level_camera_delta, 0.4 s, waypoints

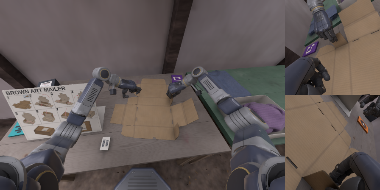R 210 561 485, -2 99 17, -99 0 -10, 0, tips 16 40 124, 22 54 125, 7 51 125, -10 42 57, -22 41 51. L -64 494 433, 10 99 4, -94 11 -33, 29, tips 16 -17 107, 16 -77 108, 6 -43 74, -10 -40 66, -21 -39 60. Base. Head 0 48. Camera 621, 0 75 67, 100 0 0

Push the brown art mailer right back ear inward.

R537500477500490500500t503528486i498486494m499486492r500500500l500500500 Lt500500500i500500500m500500500r500500500l500500500 B500500500 E499500
